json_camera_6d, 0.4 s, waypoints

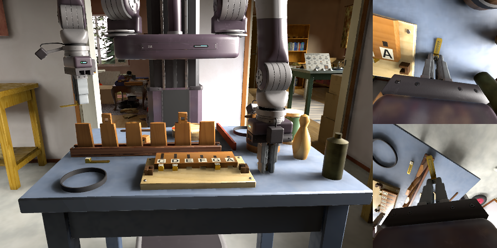R -308 -72 765, 0 96 27, -66 -20 72, 11. L 200 108 654, 1 96 27, 100 -3 7, 11. Base. Camera 299, -1 -96 -28
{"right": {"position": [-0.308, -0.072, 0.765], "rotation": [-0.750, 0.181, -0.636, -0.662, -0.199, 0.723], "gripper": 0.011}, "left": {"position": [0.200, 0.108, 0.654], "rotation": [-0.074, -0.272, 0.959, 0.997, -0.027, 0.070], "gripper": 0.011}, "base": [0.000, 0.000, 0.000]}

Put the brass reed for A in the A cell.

{"right": {"position": [-0.307, -0.072, 0.764], "rotation": [-0.750, 0.181, -0.636, -0.662, -0.199, 0.723], "gripper": 0.000}, "left": {"position": [0.199, 0.098, 0.651], "rotation": [-0.075, -0.271, 0.960, 0.997, -0.027, 0.070], "gripper": 0.000}, "base": [0.000, 0.000, 0.000]}
